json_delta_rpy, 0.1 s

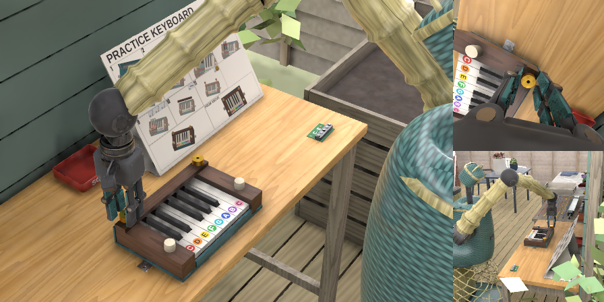R 604 281 89, -1 0 -100, 98 19 -1, 31. Camera -189 1017 1049, 47 -64 -61, -80 -60 0

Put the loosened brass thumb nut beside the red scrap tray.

{"arm": {"position": {"x": 0.2, "y": -0.2, "z": -0.4}, "grip": 0.00}}
